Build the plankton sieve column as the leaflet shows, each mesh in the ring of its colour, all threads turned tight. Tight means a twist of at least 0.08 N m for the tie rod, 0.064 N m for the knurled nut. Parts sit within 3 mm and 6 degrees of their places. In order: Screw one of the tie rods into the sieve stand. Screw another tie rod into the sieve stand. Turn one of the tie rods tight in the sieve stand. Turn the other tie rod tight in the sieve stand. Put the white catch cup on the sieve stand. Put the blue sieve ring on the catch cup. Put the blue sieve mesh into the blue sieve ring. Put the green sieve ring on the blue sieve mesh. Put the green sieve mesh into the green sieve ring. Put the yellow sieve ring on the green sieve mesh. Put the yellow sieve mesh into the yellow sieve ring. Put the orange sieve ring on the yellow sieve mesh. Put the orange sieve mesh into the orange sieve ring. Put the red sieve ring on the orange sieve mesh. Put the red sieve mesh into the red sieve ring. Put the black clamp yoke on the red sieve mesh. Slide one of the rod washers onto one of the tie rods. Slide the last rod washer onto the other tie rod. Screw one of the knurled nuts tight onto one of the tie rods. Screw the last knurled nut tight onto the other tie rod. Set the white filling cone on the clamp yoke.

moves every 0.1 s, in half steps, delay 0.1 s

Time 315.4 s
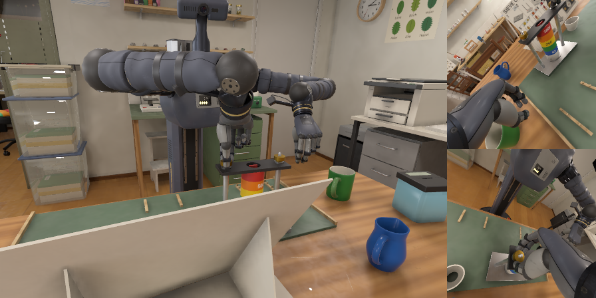C518 R506551389499600499524501597020t515529624i524565625m506564624r490540564l479539557e431504397 L565568444500600500496500600011t515466624i524440626m506440626r490460566l479461559e612520534

R500498500500604498500m500495499r500500497l500500498e401490516
R500498500500604498500r500500497l500500498
R500498502500602498500r500500497l500500498
R500498502498600500500e434472526
R500498502498590500500t508511498r500501497l500501498
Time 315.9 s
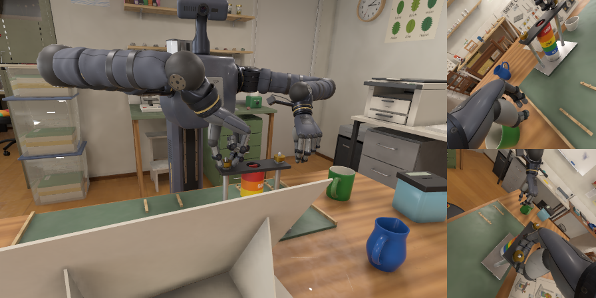C518 R506551389499600500594501533018t510530623i524564625m506563625r490540559l479539554e409499402 L565568444500600500496500600011t515466624i524440626m506440626r490460566l479461559e612520534

R500498502498578498500e470466519
R499498504498572498500t511511498
R501498504500572500500
R501500506500572500500t513511497i498493498m500499499r499501499l500501499
R502500509498576502500i498493498e518502491
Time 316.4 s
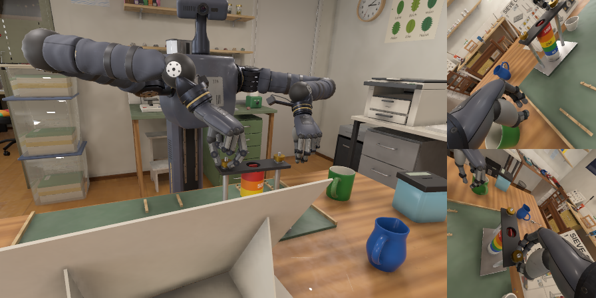C518 R506551388500600501592500461015t509532623i524564625m506559624r490541557l479540552e404492405 L565568443500600500496500600011t515466624i524440626m506440626r490460566l479461559e612520534

R504498509500586502500t513509498m500499499r500501499l500501499e538516481
R505498505500596500500m500496499r500502499
R506500503498602502500
R506498503498606502500
R509498504498606502500e612466489
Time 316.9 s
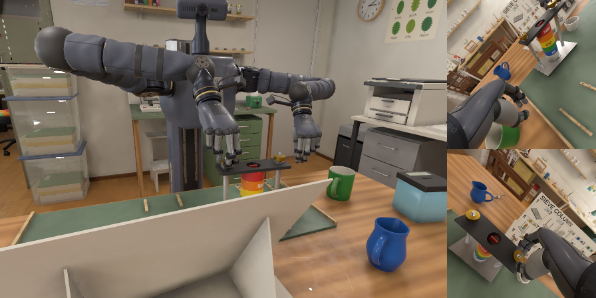C518 R505552389500600501538501407016t509531623i523564625m506560624r490543556l478542551e416492401 L565568444500600500496500600011t515466624i524440626m506440626r490460566l479461559e612520534

R510498502497606504500e613464497
R506498501499606504500i499494498m500496498e607470504
R504500501500606502500e601462515
R506498499498606502500e595454526
R504498499500606502500e584464528
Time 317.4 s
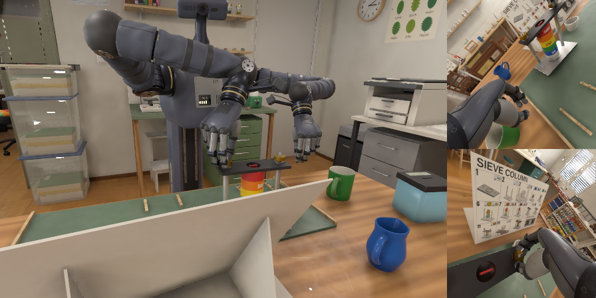C518 R506552389501600501442501418019t512529624i523564625m506562624r490543556l478542551e443483402 L565567444500600500496500600011t515466624i524440626m506440626r490460566l479461559e612520534

R504498499500606502500e572476526
R503498496500598502500e556494517
R502498500500560502500t506509498i498495499
R500498500500520500500t507511497m500493497
R500498498500504500500t508511497i499494498m500492497
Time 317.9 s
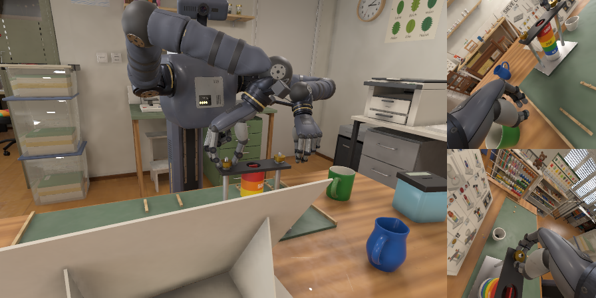C518 R506551389500600499400500490020t513529624i524564625m506564625r490543556l478542551e459479407 L565568444500600500496500600011t515466624i524440626m506440626r490460566l479461559e612520534

hold
R500498498
Rt506509498i499495499m499494498
R500498498500498500500t502503500i499499500m500498500
R500498498500496500500t500499500i500501500m500501500
R500498498500496500500t500498500i500502500m500502500
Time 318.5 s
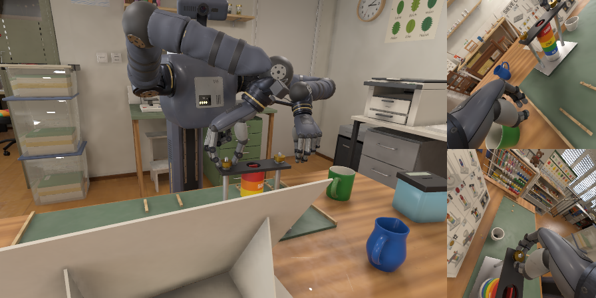C518 R506551389500600500400500491021t513528624i523565625m506564625r490543556l478542551e459479407 L565568444500600500496500600011t515466624i524440626m506440626r490460566l479461559e612520534

R500500498500496500500t501497500i500503500m500503500
R500500500500488500500t501497500i500503500m500503500
R500500500500474500500i500501500
R500500500500446500500i500501500m500502500r500499502l500499501
R498500502500420500500t501499500i500501500m500502500r500498506l501498505e467478502
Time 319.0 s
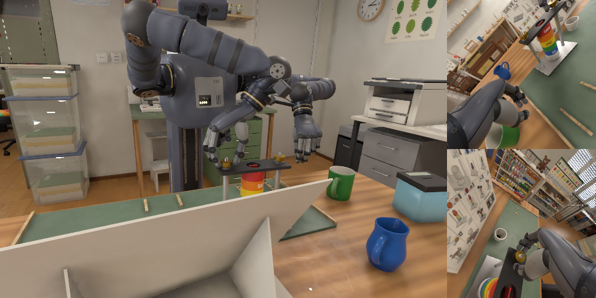C518 R507551389500600500403500474028t513525624i524568625m506568625r490543556l478542551e457477407 L565568444500600500496500600011t515466624i524440626m506440626r490460566l479461559e612520534

R498498502500408500500r500499504l500499504
R500498500500406500500i500501500r500497504l500500504
R500500500500406500500t501500500r500498504l501499504e435486498
R500500500500406500500l501499504
R500498502500406500500r500500502e417500499
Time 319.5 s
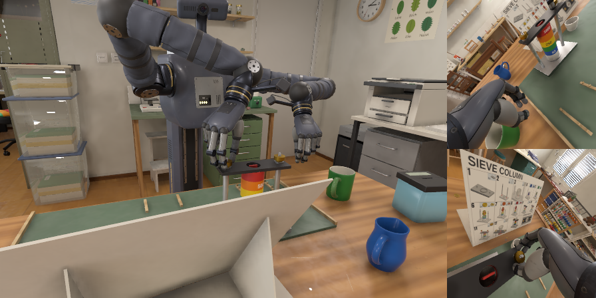C518 R507551389500600500459500409031t515524624i524569625m506570625r490540563l479539557e440473406 L565568444500600500496500600011t515466624i524440626m506440626r490460566l479461559e612520534

R498498502500404500500r500500502
R498500500500404500500l500500501
R498500500500406500500r500501501e400550493
R500500500500406500500
R498502498500408498500
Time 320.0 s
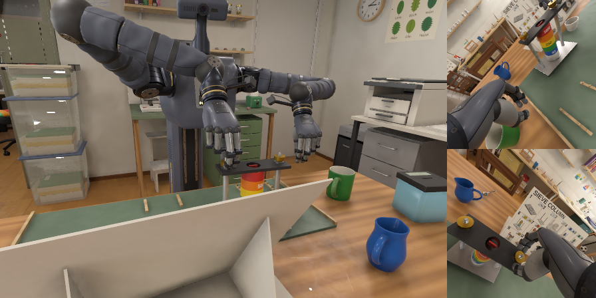C518 R506551389499600500548500412031t515524624i524569625m506570625r490540566l478539560e415482405 L565568444500600500496500600011t515466624i524440626m506440626r490460566l479461559e612520534

R498500498500416498500
R500498498502426498500e464520507
R500500498502430500500
R500500498500430500500e485544493
R500500498500430498500e493568484
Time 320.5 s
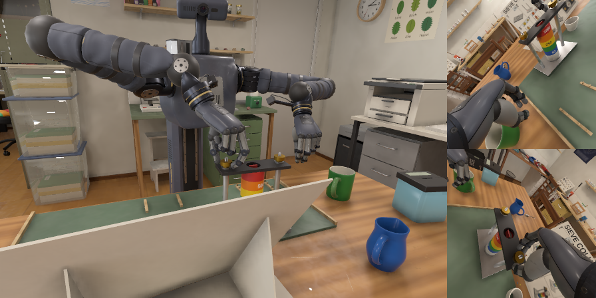C518 R506551389499600499595501470031t515524624i524569625m506570625r490540566l478539560e405491405 L565568444500600500496500600011t515466624i524440626m506440626r490460566l479461559e612520534

R498502498500448498500
R498502500
R500498502500496500500
hold
R500500500
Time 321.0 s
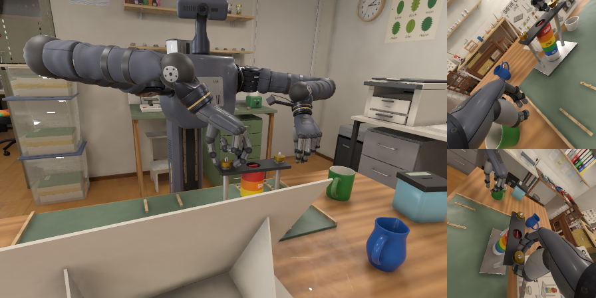C518 R506551389500600500600500499031t515524624i524569625m506570625r490540566l478539560e405497404 L565568444500600500496500600011t515466624i524440626m506440626r490460566l479461559e612520534

Rt500505500i500492500m500496500
R498502500502502502500i500491500
R500502502502504502500i500496500m500495500
R500502502500504500500t500498500m500495500
R500502502500510500500i500501500m500495500
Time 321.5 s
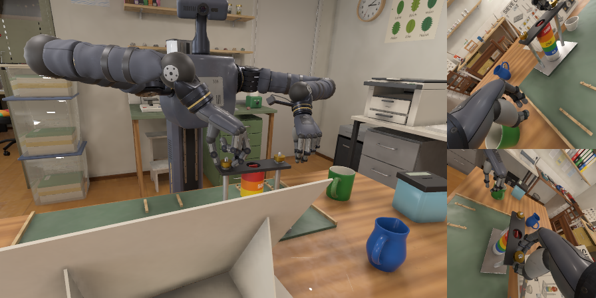C518 R506551389499600500600501497023t515527625i524564625m506565625r490540566l478539560e405497404 L565568444500600500496500600011t515466624i524440626m506440626r490460566l479461559e612520534

R500500500500518500500t501505499i500497499m500499499
R498500500500534500500t501514497i499493499m500496498r500500498l501500498
R498500500500558500500t502519495i499491498m500493497r500500497
R498500500500572500500t502514496i499493498r500500497l501500497e506488501
R500500500500580502500t504514496m499490496r500500497e518502491
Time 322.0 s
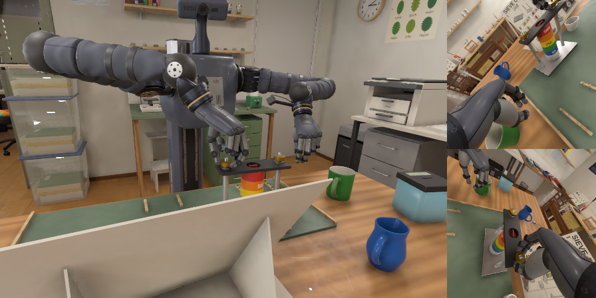C518 R506551390500600500593501463019t512529624i524562625m507565625r490540563l479539558e404494405 L565568444500600500496500600011t515466624i524440626m506440626r490460566l479461559e612520534

R500500498500586502500t507517495i498492497m499489495r500500497l501500497
R498500498498590500500t510519495i497491497m499487495r500500497
R500498500498588500500t511520494i497489496m499489496r500500497l500500498e564470486
R502498502500558500500t513520494r500501497l500500498
R502498502500522500500t515519494i497488496m500492497l500500498
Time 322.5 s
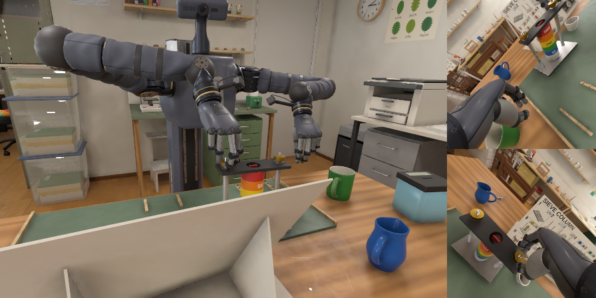C518 R506552389500600500540500408016t506531623i525562625m506561624r490540559l479539554e417490402 L565568444500600500496500600011t515466624i524440626m506440626r490460566l479461559e612520534

Rt517520494l500501498
Rt518520494r499501498
Rt519520493i496487495l500501499
hold
R503498505t519520493r500502499l500501499
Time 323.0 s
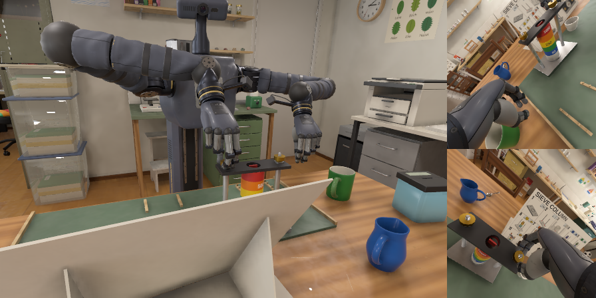C518 R506552389500600500537500407016t507531623i525562625m506562625r490542556l478540552e417490402 L565568444500600500496500600011t515466624i524440626m506440626r490460566l479461559e612520534

hold
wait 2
Rt511511497i498492497m500495498
R503496505t501501500i500499500m500499500
Rt500499500i500501500m500501500
Rt501497500i500503500m500502500
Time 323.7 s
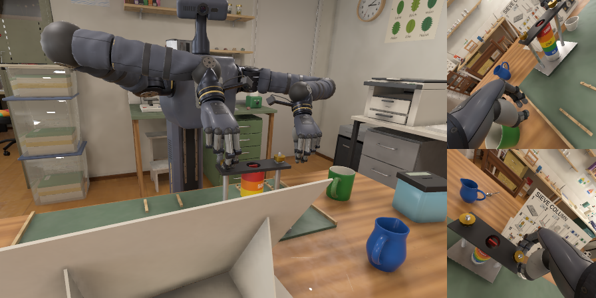C518 R506551389500600500536500407017t506531623i525564625m506562625r490543556l478541551e417490401 L565568444500600500496500600011t515466624i524440626m506440626r490460566l479461559e612520534

Rt502496500i500504500m500503500
R504496503t503493501i500507500m500507500r500499502l500499501
R502488502t505486501i499514500m500516499r500498504l500499503
R500474500t506481501i499519500m500523499r500497505l501498506
R494450497t505485501m500516500r500499506
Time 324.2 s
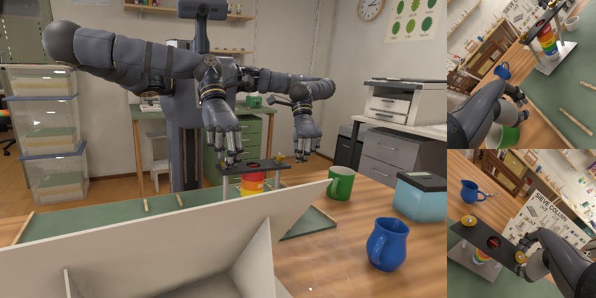C518 R507549390500600500536500407044t510518624i524577626m506577625r490542558l478540553e418489402 L565568444500600500496500600011t515466624i524440626m506440626r490460566l479461559e612520534

R485436491t503492500m500506500
R462470473t502497500r500501503l500500503
R441520456r500500502l500500502e441524513
R437558456r500500502e439536513
R446576461l500500501e453542510
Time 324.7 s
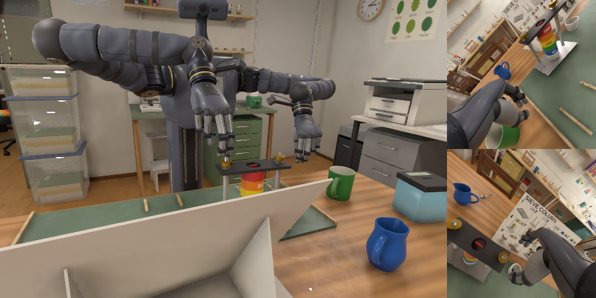C518 R497544383500600500536500407066t515506624i524588626m506587625r490541565l478539559e405492405 L565568444500600500496500600011t515466624i524440626m506440626r490460566l479461559e612520534

R455586467r500499501e462544507
R459588470e466542508
R460590472e474536507
R462588475l501500500
R469578480
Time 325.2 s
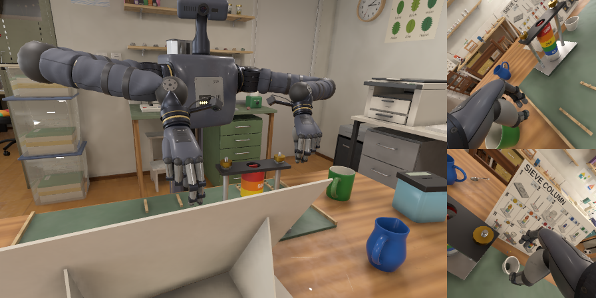C518 R485569374500600500536501407066t515506624i524588626m506587625r490540566l478539559e397503407 L565568444500600500496500600011t515466624i524440626m506440626r490460566l479461559e612520534

R477564483
R486544489
R491528494
R496518499
R500512500
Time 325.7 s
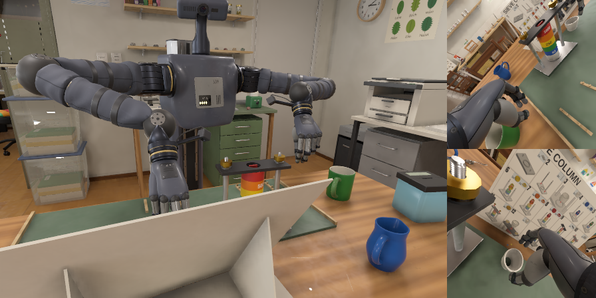C518 R480582370500600500536500407066t515506624i524588626m506587625r490540566l479539559e396507407 L565568444500600500496500600011t515466624i524440626m506440626r490460566l479461559e612520534

hold
hold
hold
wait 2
R498500498
hold
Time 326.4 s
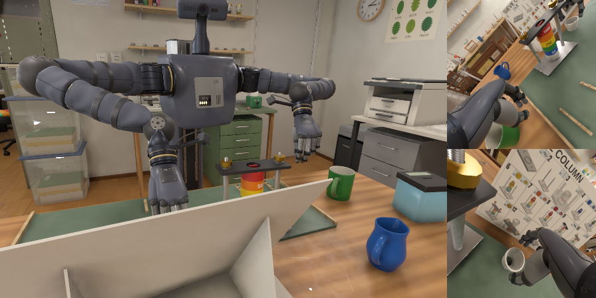C518 R480583370500600500536500407066t515506624i524588626m506587625r490540566l479539559e396508407 L565568444500600500496500600011t515466624i524440626m506440626r490460566l479461559e612520534

hold
hold
R500510500
R500522502500502500500
R498522500
R498516500
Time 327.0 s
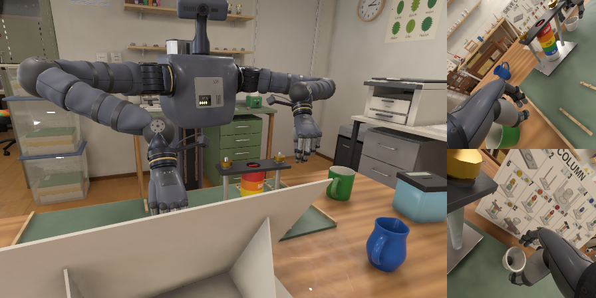C518 R480586370500600500535500406066t515506624i524588626m506587625r490540566l479539559e397509406 L565568444500600500496500600011t515466624i524440626m506440626r490460566l479461559e612520534

R500508500
hold
hold
R500502500t500504500i500497500m500496501
Rt500511500i500489500m500490501
Rt501509500i500497500m500496500
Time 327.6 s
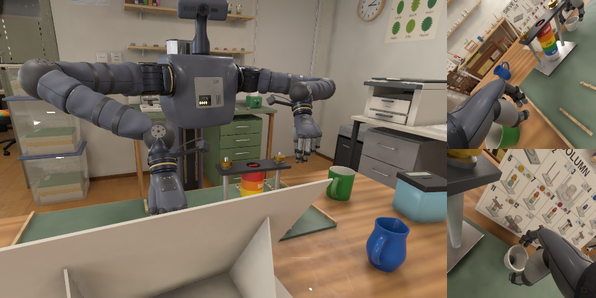C518 R480588370500600500535500406062t515508624i524586626m506585625r490540566l479539559e397510406 L565568444500600500496500600011t515466624i524440626m506440626r490460566l479461559e612520534

Rt500502500i500499500m500498500
Rt500505500i500496500m500496499
Rt501517498i499489499m500488498r500501498l500500498
Rt502530494i499484498m500484496r500500497
R500498500t502533492i499484497m500484496r500500497l501500497
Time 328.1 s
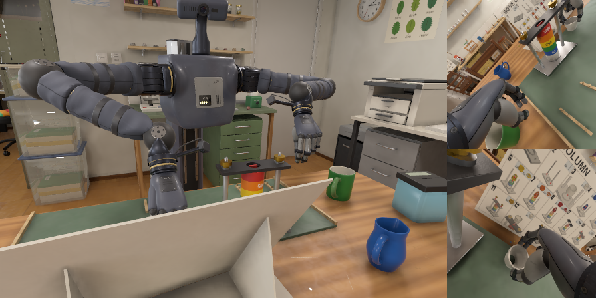C518 R480588370500600500535500406051t515513625i524580626m506579625r490540565l479539558e397510406 L565568444500600500496500600011t515466624i524440626m506440626r490460566l479461559e612520534

R500486500t502533491i498483497m500483495r500500497
R502466500t502530493i498485498m499484496r500500497l501501497e495482503
R508438500t502527495i498487498m499486497r500500497
R519416497t502523496i499488498m500487497r500500497l500500498
R536408495t501518497i499491499m500490498r500501497l500500498
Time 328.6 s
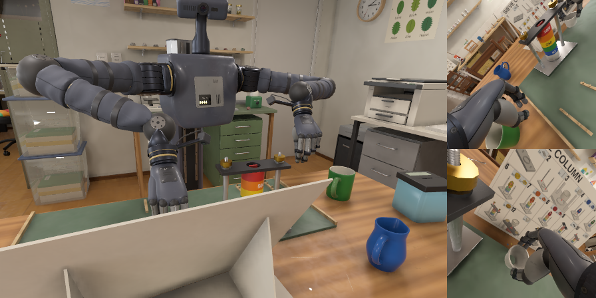C518 R481581370500600500535500406050t515514624i524579626m506579625r490540560l479540554e396506407 L565568444500600500496500600011t515466624i524440626m506440626r490460566l479461559e612520534

R552408492t501515498i499493499m500492498l500500498e539460485
R569416491t501513499i499494500m500493499r499501498l500501498e561452479
R579424491t501513498i499494499
R584428498t501517497i499492499m500491498r500501499l500501499
R584430510t501520497i499491499m500490498l500501499
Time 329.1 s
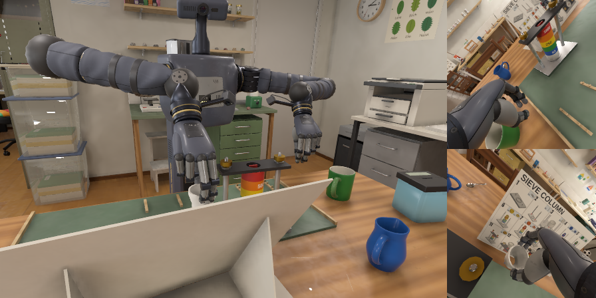C518 R499555368500600500535500406051t515513624i524579625m506579626r490541557l479541551e412494402 L565568444500600500496500600011t515466624i524440626m506440626r490460566l479461559e612520534

R577434533t501522496i499490498m500489497r500502499
R567438553t501523496m500488497e561458499
R555446574e552460504
R545458586i499490499e546464507
R535482584e542472506
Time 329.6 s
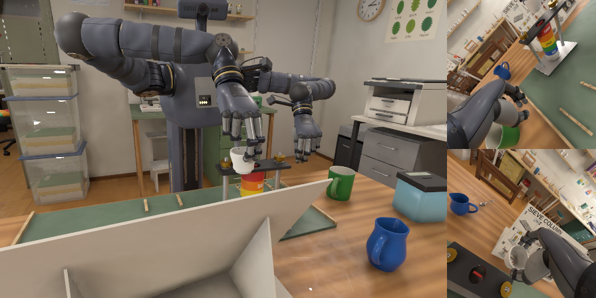C518 R518538382500600500535500406050t515514624i524579625m506579625r490543556l478542551e429483402 L565568444500600500496500600011t515466624i524440626m506440626r490460566l479461559e612520534

R527504572
R516520544
R507526518t502522497
R501524504
R500516502
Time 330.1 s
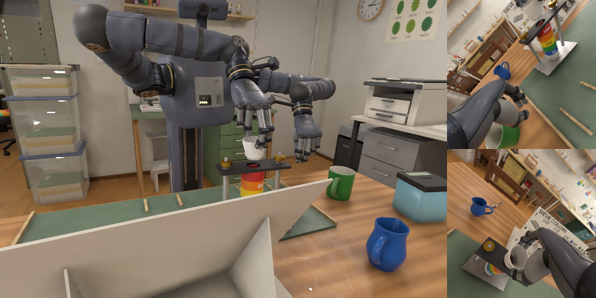C518 R523540395500600500535500406050t515514624i524579625m506579625r490543556l478542551e435482402 L565568444500600500496500600011t515466624i524440626m506440626r490460566l479461559e612520534

hold
R500500500t501520497m500490498
hold
hold
hold
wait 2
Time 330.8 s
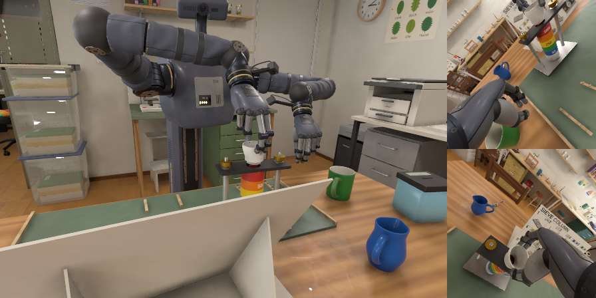C518 R523542395500600500535500406050t515514625i524579625m506579625r490543556l478542551e435483401 L565568444500600500496500600011t515466624i524440626m506440626r490460566l479461559e612520534

R500502500498500502500
R498502500495500503500
R498504500
R500504500
R500504500
R500504500
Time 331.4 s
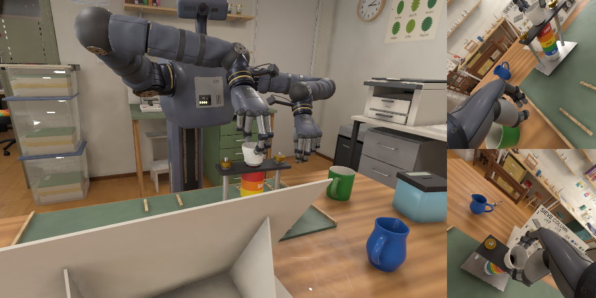C518 R522543395498600498535499406050t515514625i524579625m506579625r490543556l478542551e436483401 L565568444500600500496500600011t515466624i524440626m506440626r490460566l479461559e612520534

hold
R500502500
R500504500
R500504500
hold
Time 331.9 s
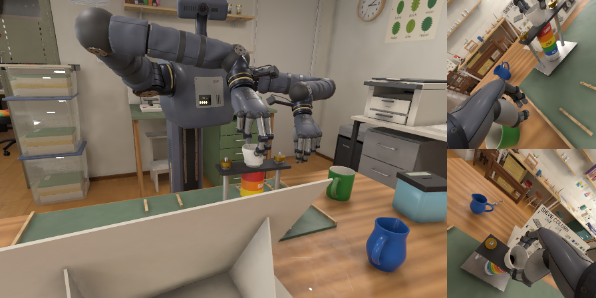C518 R523544395498600498535499406050t515514625i524579625m506579625r490543556l478542551e436484401 L565568444500600500496500600011t515466624i524440626m506440626r490460566l479461559e612520534

hold
R500506500
R500510500
R500508500t500519497i499491499
hold
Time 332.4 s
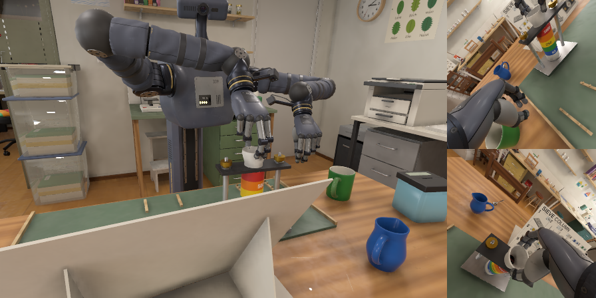C518 R523546394498600498535499406050t515514624i524579625m506579625r490543556l478542551e436484401 L565568444500600500496500600011t515466624i524440626m506440626r490460566l479461559e612520534

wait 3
Rt500510499i499495500m500495499
R498500500t501500500i500499500m500499500
Rt500499500i500501500m500501500
R500498500t500498500i500503500m500503500
R500486500t500497500i500504500m500504500
R498468502t500494500i500507500m500507500r500499502l500499501
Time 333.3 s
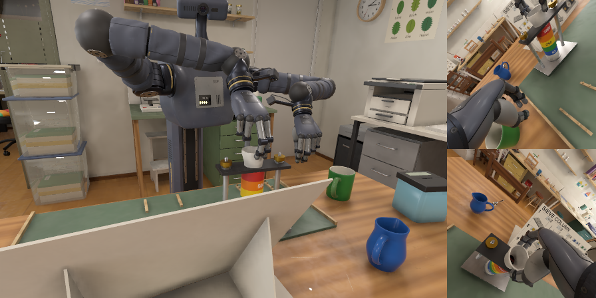C518 R522545395498600498535499406057t515510625i524582625m506582625r490543556l478542551e436484401 L565568444500600500496500600011t515466624i524440626m506440626r490460566l479461559e612520534

R484446509t500495500i500505500r500497503l500498505e479472512
R464432520r500499505l500499504e462466517
R436446537r500499503e438476515
R414472547t500501500r500500502l501499504e424492514
R414490545t500501500r500500502l501499504e424502514
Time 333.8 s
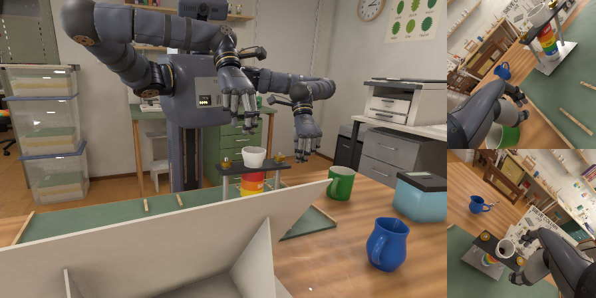C518 R509531402499600498535498406067t515506625i524587625m506588625r490541561l478540556e423478405 L565568444500600500496500600011t515466624i524440626m506440626r490460566l479461559e612520534

R425498539r500500502l501499504e434506514
R445500530r500500502
R466500520r500500502l500500501
R480500510r500500502
R489500506r500500502
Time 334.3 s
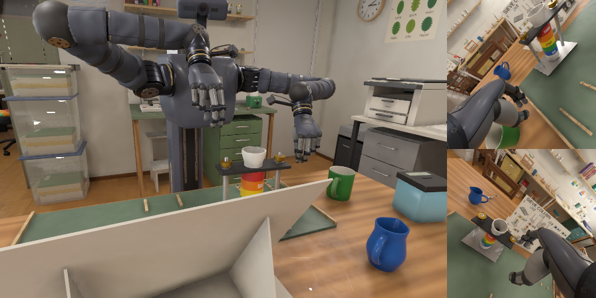C518 R496531409499600498535498406066t515506625i524587625m506588625r490541564l479539560e410480407 L565568444500600500496500600011t515466624i524440626m506440626r490460566l479461559e612520534

R493500503
R498500502r500499501
hold
hold
hold
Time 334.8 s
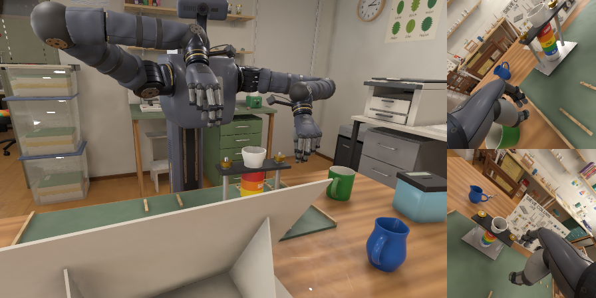C518 R495531409499600498535499406066t515506625i524587625m506588625r490540566l479539560e410480408 L565568444500600500496500600011t515466624i524440626m506440626r490460566l479461559e612520534

hold
hold
hold
hold
hold
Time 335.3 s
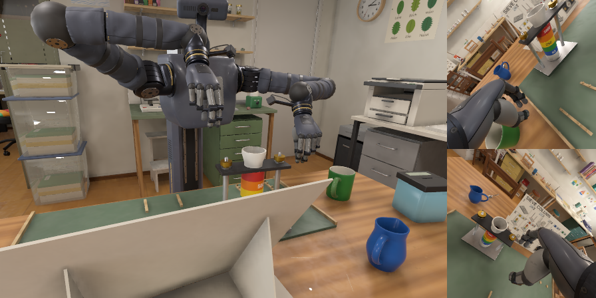C518 R495531409498600498535499406066t515506625i524587625m506588625r490540566l479539560e410480408 L565568444500600500496500600011t515466624i524440626m506440626r490460566l479461559e612520534

done
